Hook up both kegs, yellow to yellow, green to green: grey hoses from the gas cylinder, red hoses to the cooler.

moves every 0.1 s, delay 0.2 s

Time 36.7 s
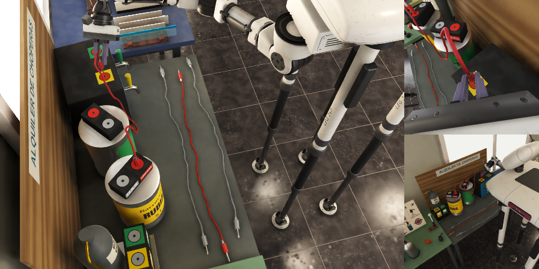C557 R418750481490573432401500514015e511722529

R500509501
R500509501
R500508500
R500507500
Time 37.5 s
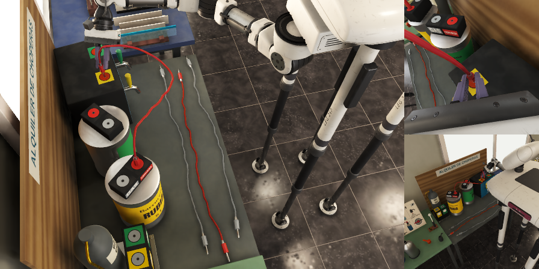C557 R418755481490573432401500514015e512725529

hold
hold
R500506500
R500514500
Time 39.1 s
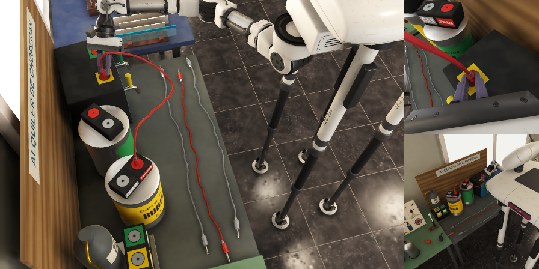C557 R418764481491574433401501513015e512728529

hold
hold
hold
hold
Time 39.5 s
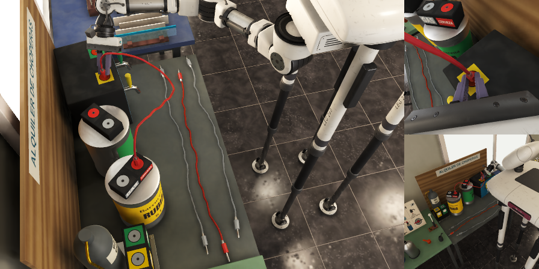C557 R418763481492574433401501513015e512728529

R500494500498501501515
hold
R500494500499500501500
hold
hold
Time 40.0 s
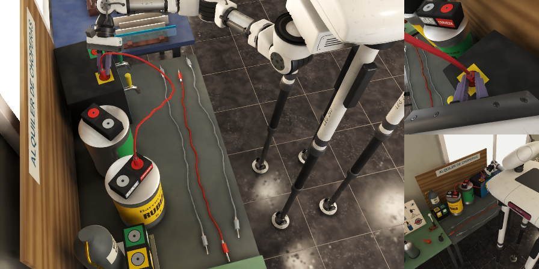C557 R417762481491573433401500514021e512728529

hold
R502498504
R505493512501500500500e504500504
R511487520503499500500
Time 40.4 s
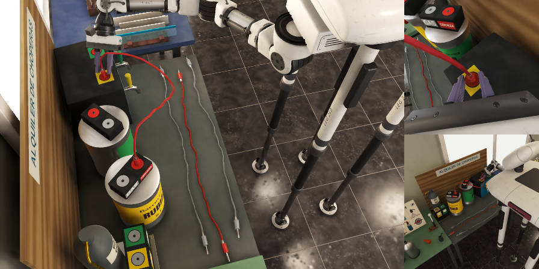C557 R418762481491573433401500514030e512728529

R522479527507499499500
R534475531512498499500
R544478529516497499500
R550484526518496499500
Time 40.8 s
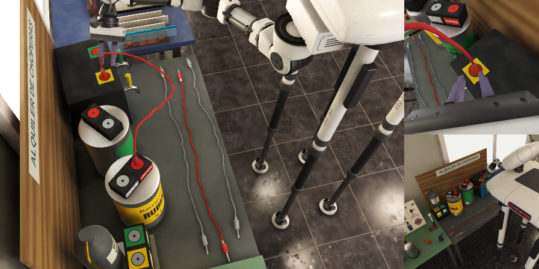C557 R423756489491577437401500513030e516724534

R555490524521495498500
R556499523523495499500
R555511522525494499500
R551524521526493500500e538484512
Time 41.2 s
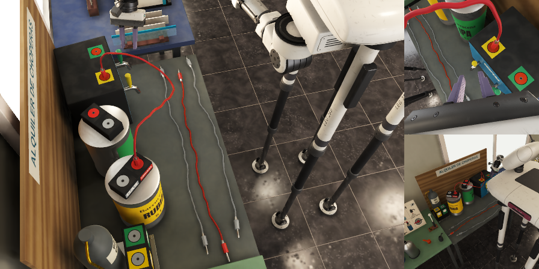C557 R444748500495591459400498507030e532713544

R543537518526492500500e528493508
R533547515525492501500
R524553512525493502500
R517555509525493502500
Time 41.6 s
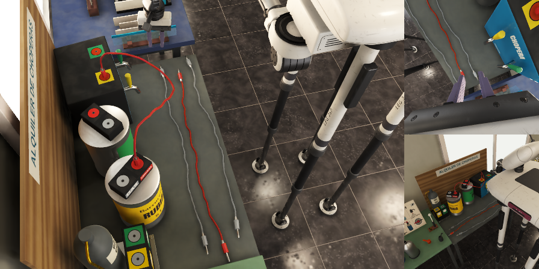C557 R465758509496600495400496497030e548706549

R509555506527493503500
R500554503530494503500
R490552501531495503500
R484547502528495504500
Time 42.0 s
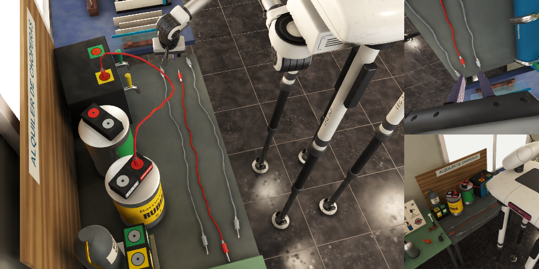C557 R473781513491594532401496485030e546706549

R483541508522496504500
R486533514515498503500
R491524516508499501500
R495515513
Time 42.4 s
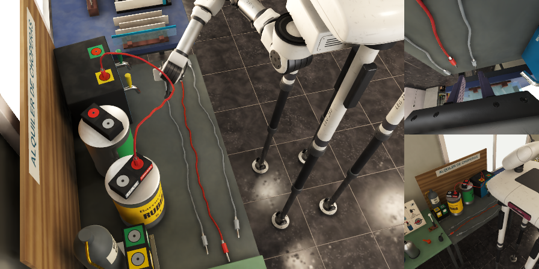C557 R468802515484573566403499477030e524714539

R498506507
hold
R500500500
hold
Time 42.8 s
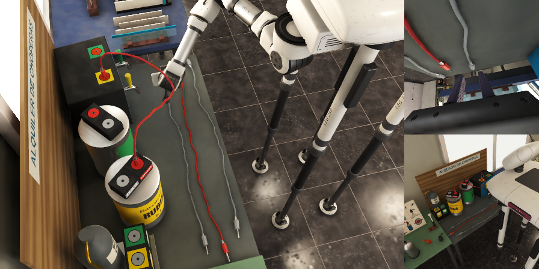C557 R465809520483568571403500476030e521718537

R498502505
R495506516
R494511525
R493514528
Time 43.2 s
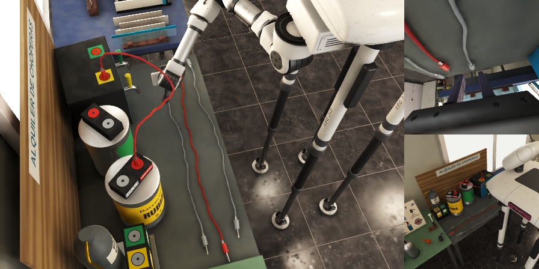C557 R465810522483568571403500476030e521718538

R493517524
R496520516
R498519508
R499515503
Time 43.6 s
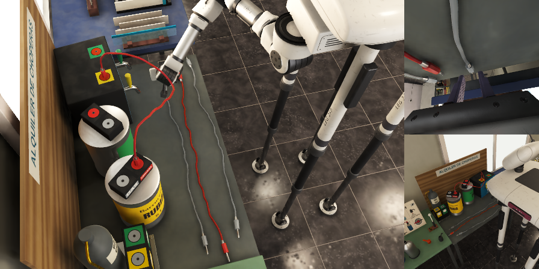C557 R462817532483569571403500476030e524720539

R500511500
R500505500
R500503500
R500503500500500500500
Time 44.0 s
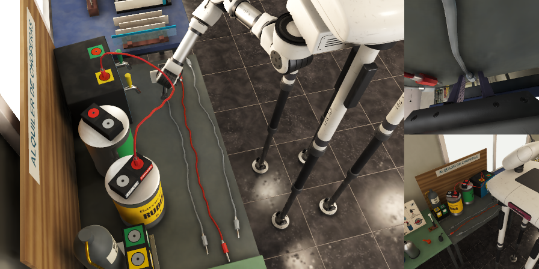C557 R462822534483568571403500476030e524725539

hold
hold
R500503500499500500470
hold
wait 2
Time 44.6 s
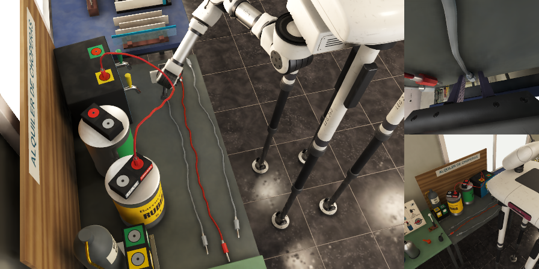C557 R462822534483568571403500476031e524725539

hold
hold
R500499500
R500490499
R502477497499499500500
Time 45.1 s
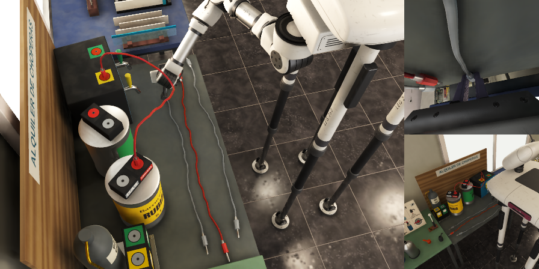C557 R462822534483568571403500476015e524725539

R505466494499499499500
R508459490498498499500
R511454485496498499500
R515452481495498498500
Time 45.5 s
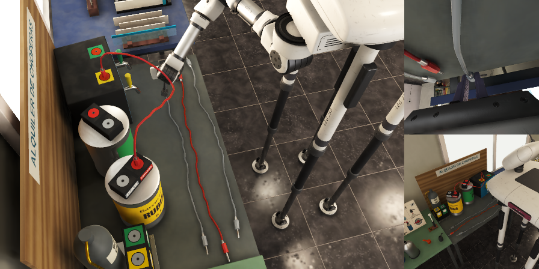C557 R463813532482569570403500475015e526718541

R517452479495497498500
R517452477494497497500
R518453476494497497500
R519454475494497497500e518466499
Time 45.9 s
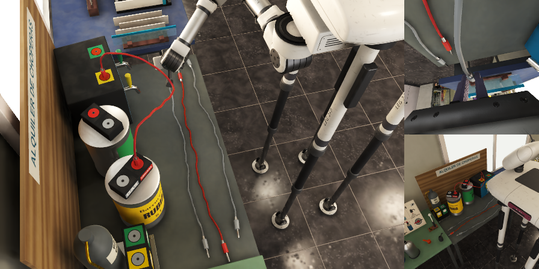C557 R468793525480574564404500471015e534704544

R519454474494496497500
R519455473493496497500
R519456471493496497500e520494505
R518456470493496496500e515501505
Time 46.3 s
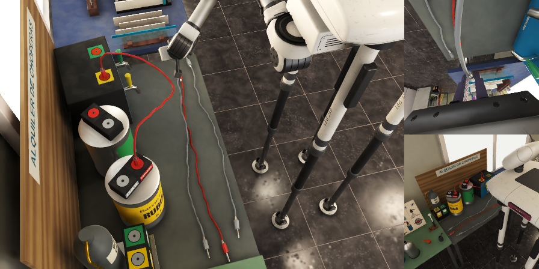C557 R476772514480580557406501466015e542690544

R516456469492496496500
R512456466492496496500
R509457463492495497500
R505458461491495497500
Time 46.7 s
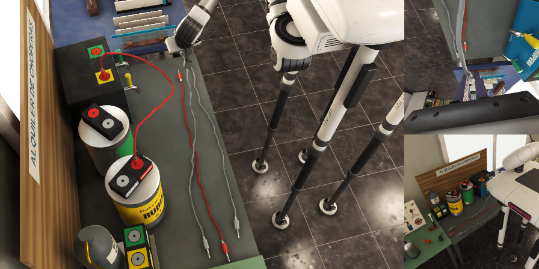C557 R484753502481586547409501460015e549686544

R501460459491495496500
R497461456491495496500e472495488
R493463454491494497500e466498486
R490466454491494497500
